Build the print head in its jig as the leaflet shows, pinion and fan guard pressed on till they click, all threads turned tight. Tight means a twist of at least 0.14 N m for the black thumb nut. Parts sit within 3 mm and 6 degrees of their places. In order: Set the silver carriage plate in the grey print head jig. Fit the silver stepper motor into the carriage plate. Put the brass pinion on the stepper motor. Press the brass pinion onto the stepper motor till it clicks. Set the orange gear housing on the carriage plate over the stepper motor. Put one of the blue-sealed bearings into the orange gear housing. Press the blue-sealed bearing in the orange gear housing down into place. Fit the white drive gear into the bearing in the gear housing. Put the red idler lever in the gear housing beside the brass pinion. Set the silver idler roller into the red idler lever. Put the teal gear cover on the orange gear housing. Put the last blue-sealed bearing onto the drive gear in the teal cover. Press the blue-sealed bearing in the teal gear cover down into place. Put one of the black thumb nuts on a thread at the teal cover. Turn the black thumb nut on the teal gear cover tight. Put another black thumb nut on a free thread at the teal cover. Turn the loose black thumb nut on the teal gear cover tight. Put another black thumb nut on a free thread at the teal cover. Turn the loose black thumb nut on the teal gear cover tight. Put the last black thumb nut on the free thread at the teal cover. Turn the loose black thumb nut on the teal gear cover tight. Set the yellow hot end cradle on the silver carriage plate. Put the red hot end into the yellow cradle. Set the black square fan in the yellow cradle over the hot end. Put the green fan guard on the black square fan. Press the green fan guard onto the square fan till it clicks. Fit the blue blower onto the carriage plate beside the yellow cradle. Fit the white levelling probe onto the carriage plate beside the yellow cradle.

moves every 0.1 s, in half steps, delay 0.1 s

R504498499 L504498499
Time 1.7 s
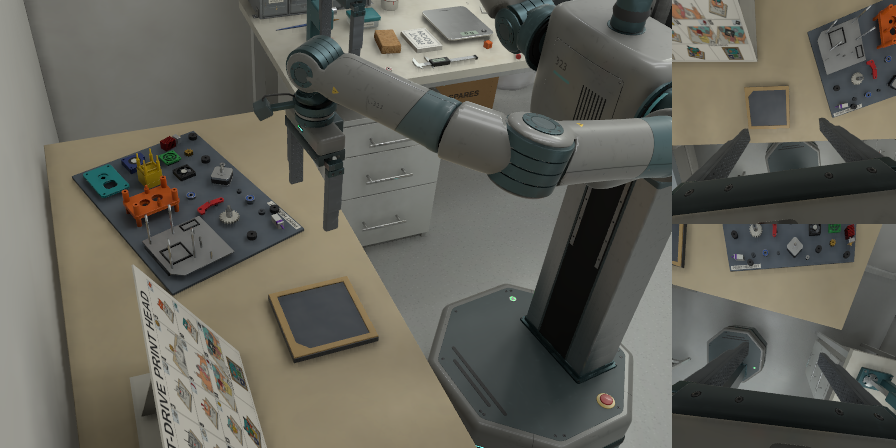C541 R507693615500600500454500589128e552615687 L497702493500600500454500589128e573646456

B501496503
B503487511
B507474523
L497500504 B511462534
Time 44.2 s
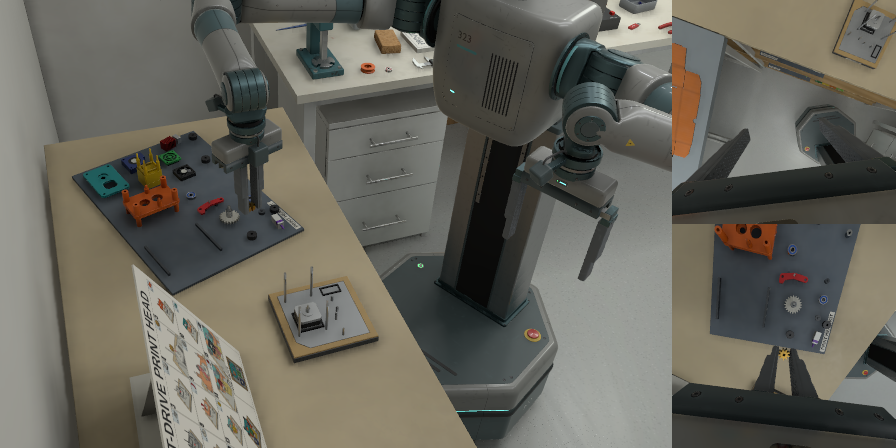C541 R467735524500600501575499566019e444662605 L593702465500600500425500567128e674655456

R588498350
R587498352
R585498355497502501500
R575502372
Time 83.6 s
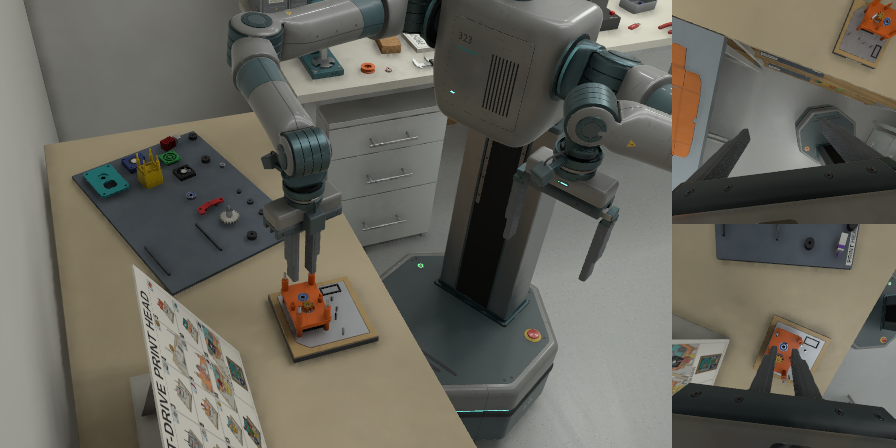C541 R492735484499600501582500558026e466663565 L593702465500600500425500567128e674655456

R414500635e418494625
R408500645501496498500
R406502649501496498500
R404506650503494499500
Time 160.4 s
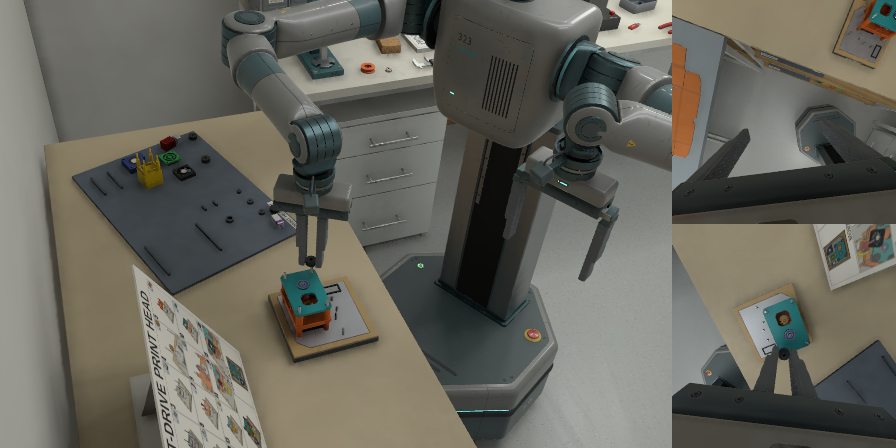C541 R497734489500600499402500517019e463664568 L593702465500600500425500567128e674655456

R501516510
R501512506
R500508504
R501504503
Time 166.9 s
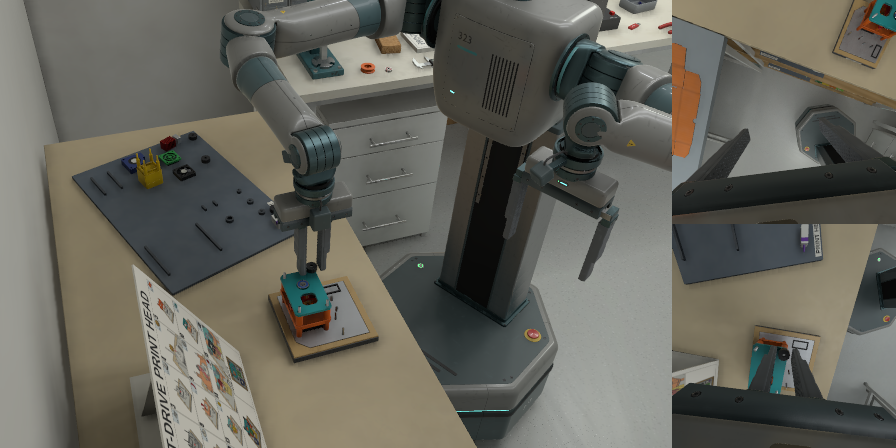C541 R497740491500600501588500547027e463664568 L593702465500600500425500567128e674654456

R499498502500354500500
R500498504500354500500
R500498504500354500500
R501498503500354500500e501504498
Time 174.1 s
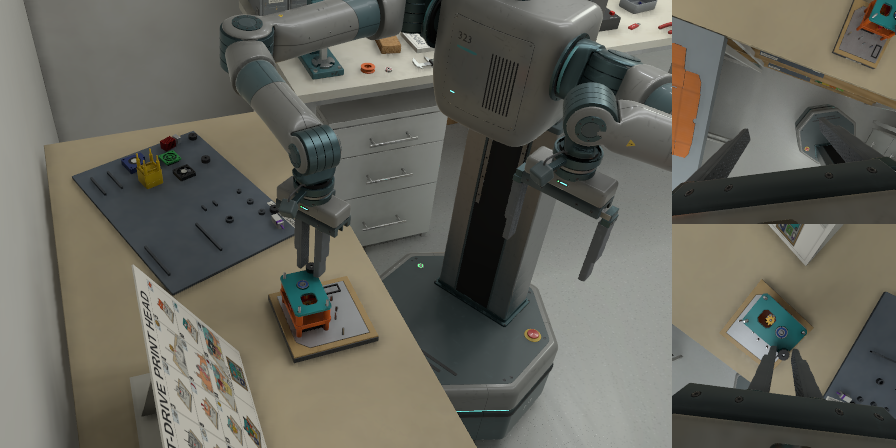C541 R497740491500600500413500550028e463667569 L593702465500600500425500567128e674654456

R501498503500402500500
R501498503500448500500
hold
hold
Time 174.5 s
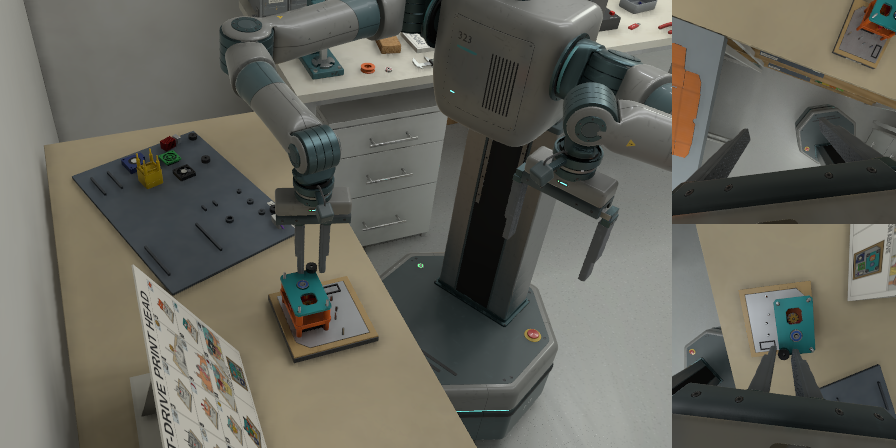C541 R497740491500600500401500488028e462668569 L593702465500600500425500567128e674654456

hold
R500498504500548500488
R500498504500596500500
R500498504500634500500e503494495
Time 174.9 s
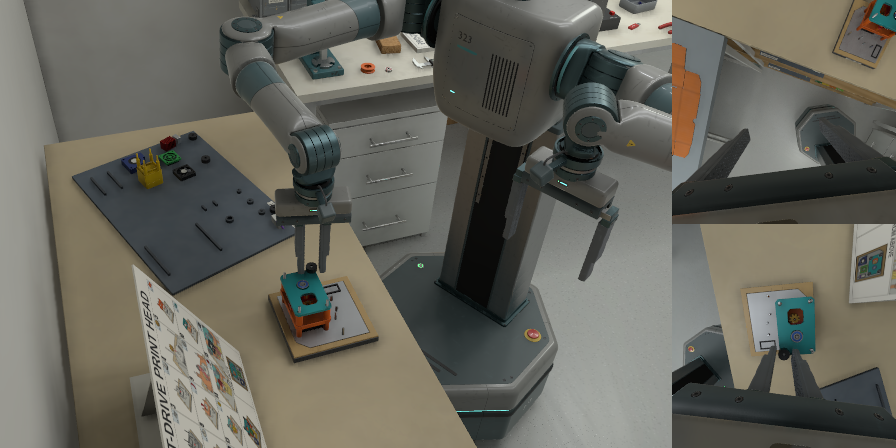C541 R497740491500600500400500492020e462668569 L593702465500600500425500567128e674654456

R500498504500644500500
R500498504499644502494
R500498504499646502500
R500498504500646500500
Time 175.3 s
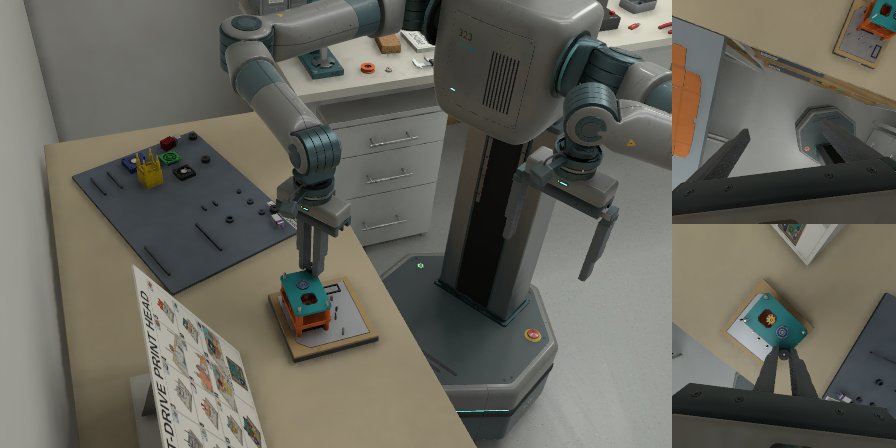C541 R497740491500600500425500566020e462667569 L593702465500600500425500567128e675653456

R500498504500646500500e504492498
R500498504500646500500
R500498504500646500500
R500498504500646500500
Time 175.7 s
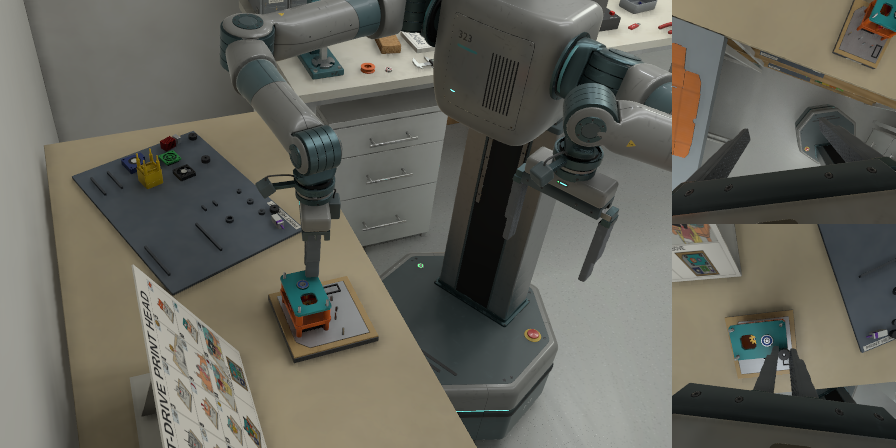C541 R497740491500600500500500600019e463666568 L593702465500600500425500567128e674654456

R500498504500646500500
R500498504500646500500
R500498504500646500500
R500498504500646500500
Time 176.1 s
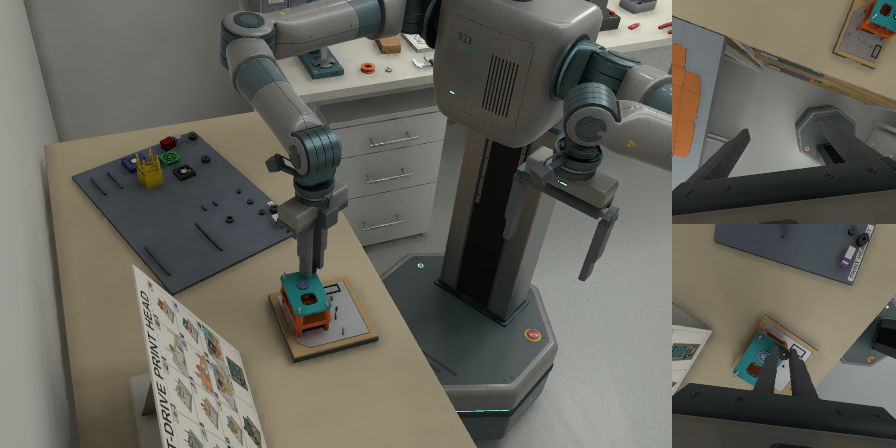C541 R497740491500600501576500565019e463665568 L593702465500600500425500567128e674654456

R500498504500646500500
R500498504500646500500e503492495
R500498504500646500500
R500498504500646500500
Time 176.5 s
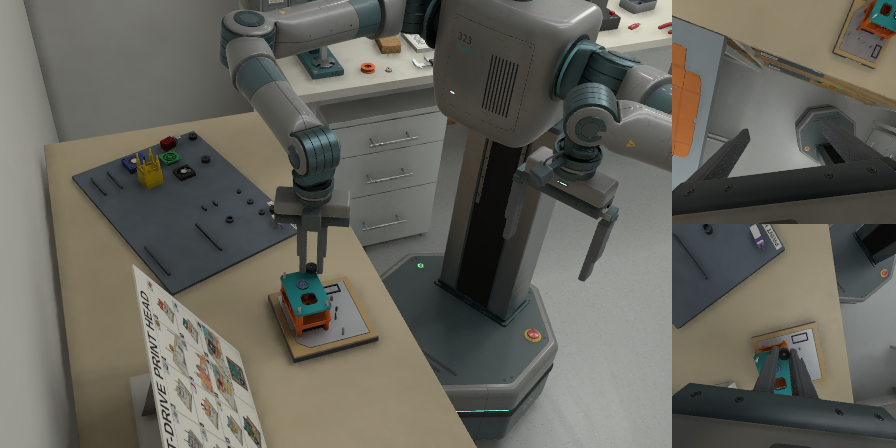C541 R497740491500600501599500486019e463664568 L593702465500600500425500567128e674654456

R500498504500646500500
R500498504500646500500e504490498
R500498504500646500500
R500498504500646500500
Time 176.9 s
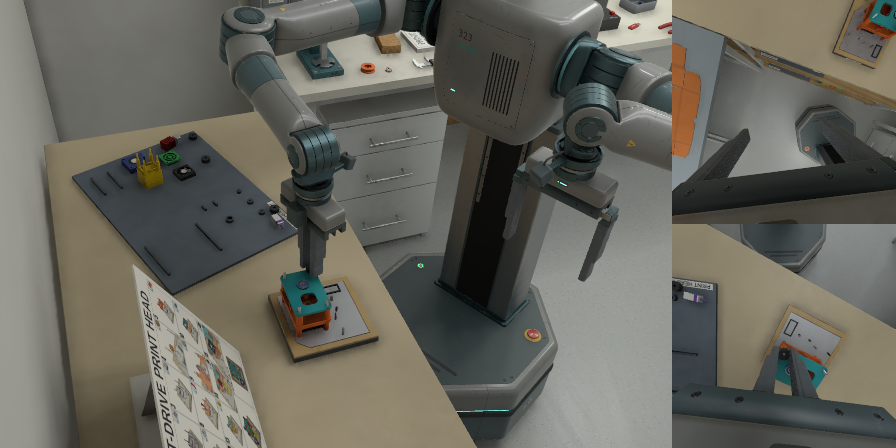C541 R497740491501600500554500416019e463663568 L593702465500600500425500567128e674654456

R501498503500646500500
R501498503500646500500
R501498503500638500500
R501498503500598500500
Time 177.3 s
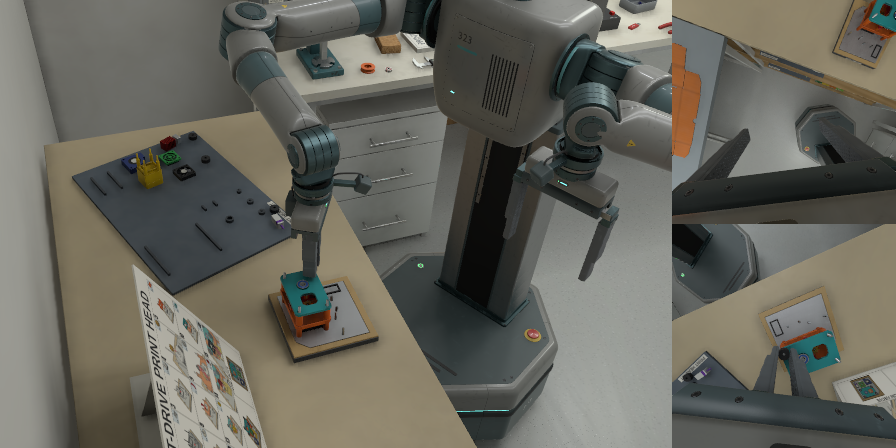C541 R497740491501600500472500404019e463661569 L593702465500600500425500567128e674654456

R500498504500552500500
hold
hold
hold
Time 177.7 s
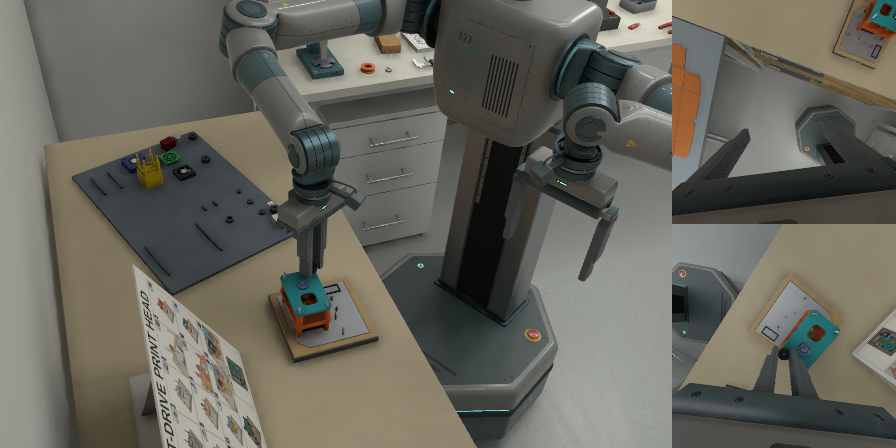C541 R497740491500600500434500425019e463660569 L593702465500600500425500567128e674654456

R501498503500452500510
R501498503500404500508
R501498503500366500500
R501500503500358500500e501508498
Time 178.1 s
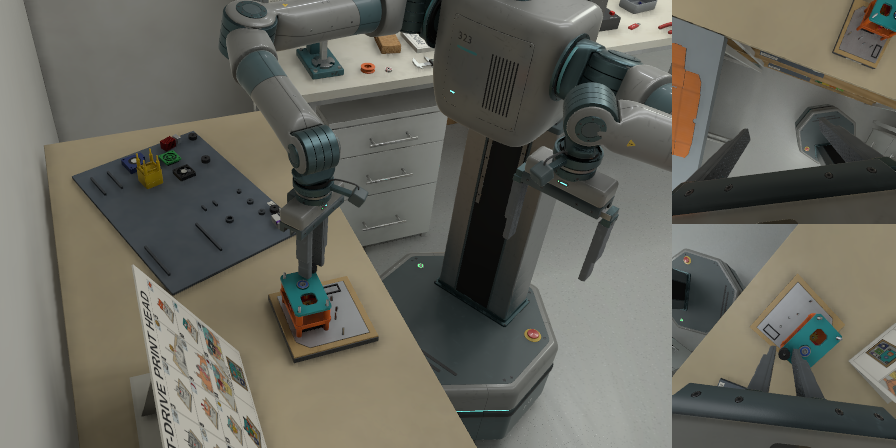C541 R497740491501600500452500412028e463660569 L593702465500600500425500567128e674654456

R501498503500356500500
R501498503500354500500
R501496503500354500500
R499498502500354500500
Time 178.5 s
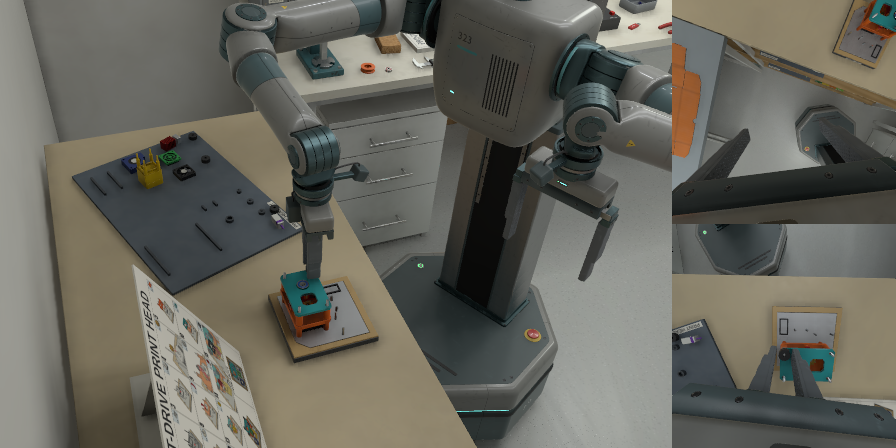C541 R497740491501600501534500406027e463661568 L593702465500600500425500567128e674654456

R498498503500354500500
R499498502498354499500
R501498503498354499500
R500498504500354500500
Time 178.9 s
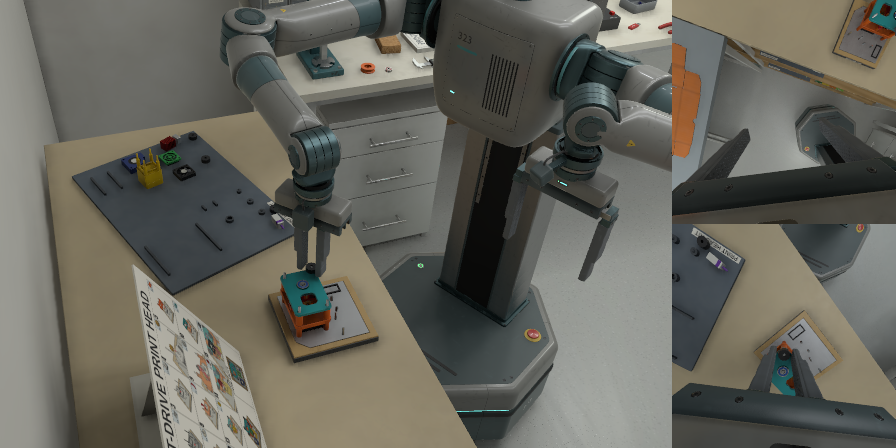C541 R497740491500600501593500464027e463664568 L593702465500600500425500567128e674654456

R501498503500354500500
R501498503500354500500
R501500503500354500500e503504495
R498500503500354500500
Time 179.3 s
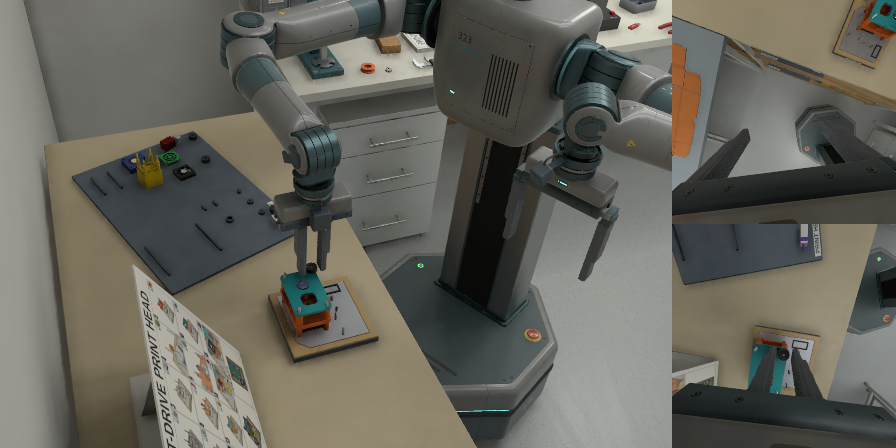C541 R497740491500600501588500547027e463665568 L593702465500600500425500567128e674654456

R498498503500354500500
R501498503500354500500
R501498503500356500500
R501498503500356500500
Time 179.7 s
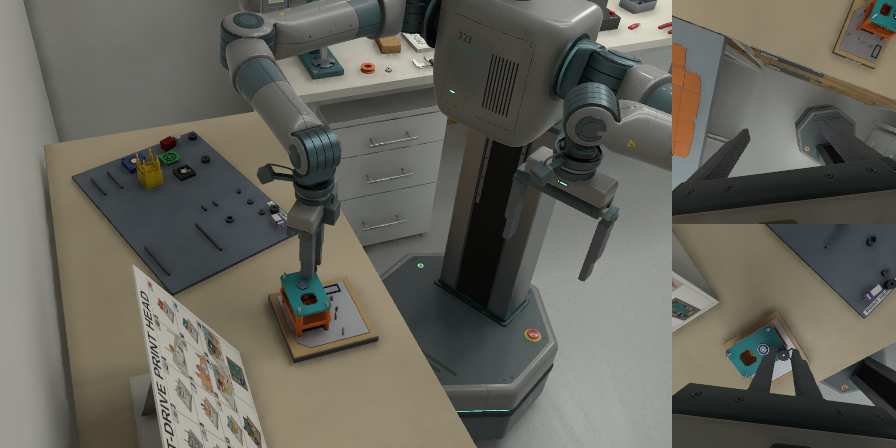C541 R497740491500600500523500597027e463666568 L593702465500600500425500567128e674654456

R499498502500354500500
R501498503500354500500
R501498503500354500500
R501498503500354500500
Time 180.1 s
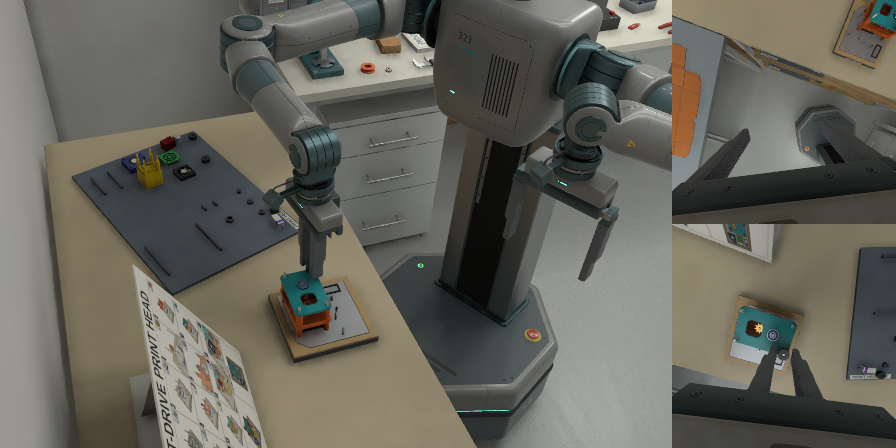C541 R497740491500600500441500581027e462667569 L593702465500600500425500567128e674654456

R501498503500354500500
R501498503500362500500e503502495
R501498503500402500500
R501498503500448500500
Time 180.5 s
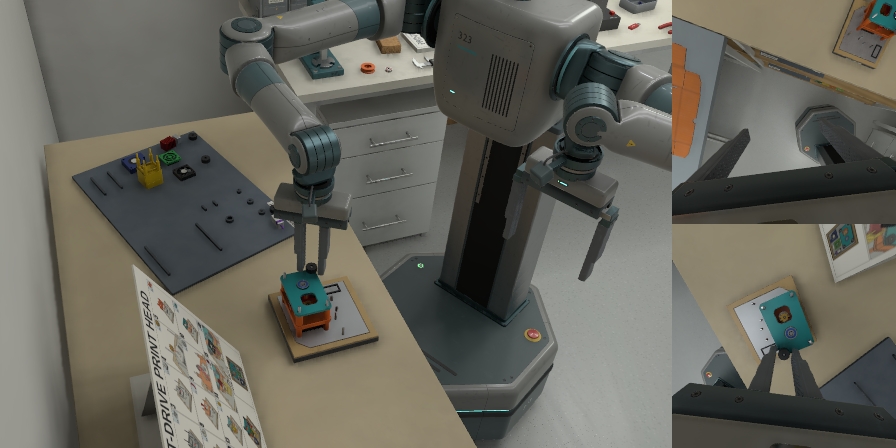C541 R497740491500600500400500510027e462668569 L593702465500600500425500567128e674654456

hold
hold
hold
R499498502500548500488
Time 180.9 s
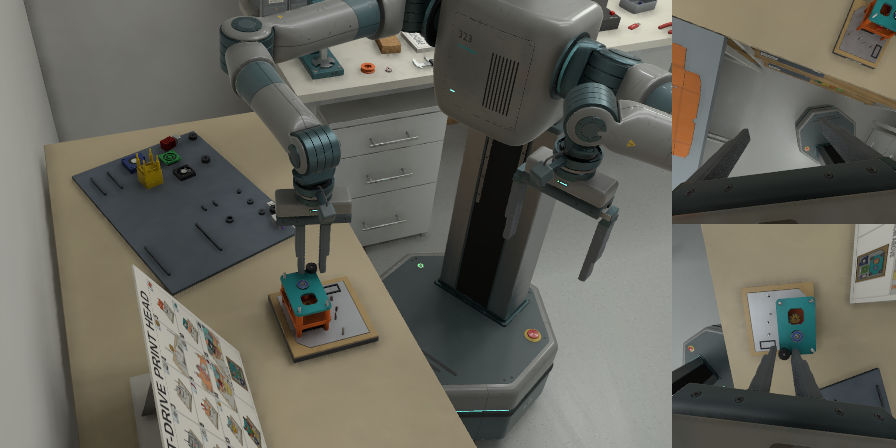C541 R497740491500600500401500487027e462668569 L593702465500600500425500567128e674654456

R499498502499594502500
R499498502499632502500
R499498502499642502500
R498498503498646499494e503496495
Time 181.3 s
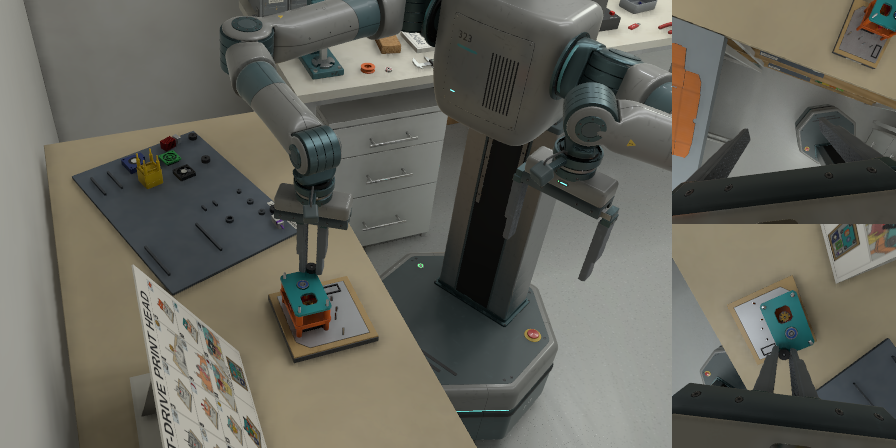C541 R497740491500600500404500528020e462668569 L593702465500600500425500567128e674654456

R498498503498646499500
R500498504498646499500
R500498504500646500500
R500498504500646500500
